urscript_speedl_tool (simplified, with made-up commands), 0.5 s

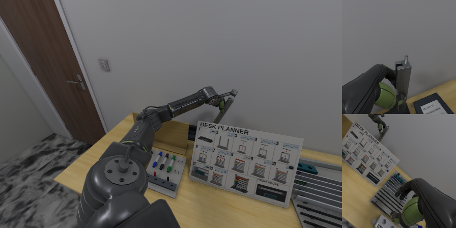R 499 250 14, 0 100 0, 22 0 98, 36, tips 15 21 124, 24 72 125, 6 73 125, -10 40 66, -22 39 60. L 308 379 624, 45 89 7, -32 23 -92, 16, tips 15 -31 124, 23 -63 125, 6 -63 125, -10 -43 56, -22 -42 51. Base. Head 58 33. Camera 617, 0 55 84, 100 0 0

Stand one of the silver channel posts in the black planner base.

right: speedl(in_tool([0.000, 0.000, 0.000, 0.00, 0.00, 0.00]), a=5)
right: rq_move(160)
right: set_thumb([0.000, 0.000, 0.000])
right: set_index([0.000, 0.000, 0.000])
right: set_middle([0.000, 0.000, 0.000])
right: set_ring([0.000, 0.000, 0.000])
right: set_little([0.000, 0.000, 0.000])
left: speedl(in_tool([-0.024, -0.025, -0.007, -0.11, 0.14, -0.10]), a=5)
left: rq_move(250)
left: set_thumb([0.000, 0.000, 0.000])
left: set_index([0.000, 0.000, 0.000])
left: set_middle([0.000, 0.000, 0.000])
left: set_ring([0.000, 0.000, 0.000])
left: set_little([0.000, 0.000, 0.000])
set_base([0.000, 0.000, 0.000])
set_head([0.00, 0.00])
